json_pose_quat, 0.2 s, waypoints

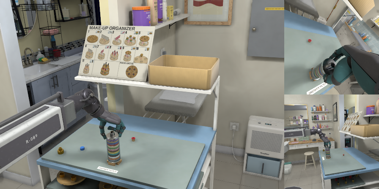R 667 -57 158, 0 1 -100, 73 -68 -1, 51, tips 15 13 122, 24 79 123, 6 78 123, -8 30 68, -17 31 60. Base. Camera -277 -718 775, 83 44 -35, 46 -89 -4
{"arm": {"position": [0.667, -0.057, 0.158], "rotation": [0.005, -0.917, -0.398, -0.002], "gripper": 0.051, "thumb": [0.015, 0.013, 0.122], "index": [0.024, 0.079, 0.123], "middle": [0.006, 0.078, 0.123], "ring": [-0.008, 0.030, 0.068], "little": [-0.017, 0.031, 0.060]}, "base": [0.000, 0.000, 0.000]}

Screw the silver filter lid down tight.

{"arm": {"position": [0.667, -0.057, 0.159], "rotation": [0.000, -0.986, -0.164, 0.001], "gripper": 0.036, "thumb": [0.016, 0.025, 0.120], "index": [0.023, 0.071, 0.123], "middle": [0.006, 0.071, 0.122], "ring": [-0.008, 0.030, 0.064], "little": [-0.016, 0.031, 0.058]}}
